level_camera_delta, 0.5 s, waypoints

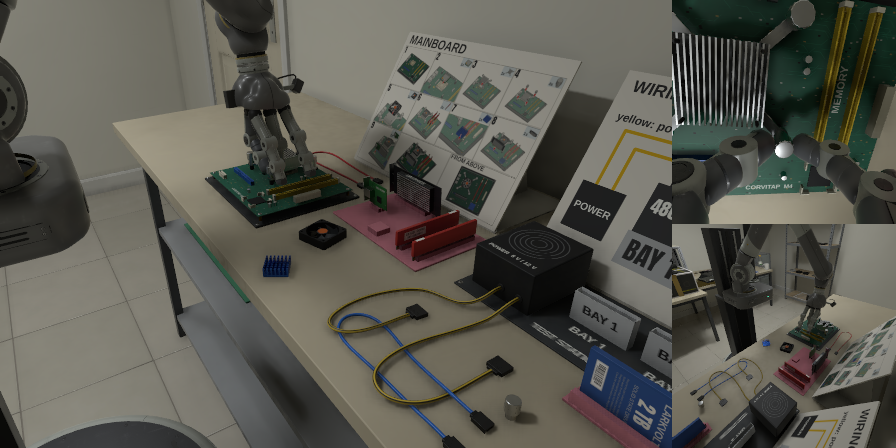R -138 375 949, 10 99 -14, 58 -17 -80, 13, tips 0 -20 175, 30 97 175, 0 16 177, -30 95 176. Camera 434, -1 47 88, 100 2 0

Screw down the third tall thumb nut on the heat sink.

R500500499501381499506t500498501i500511494m500503500r500513493
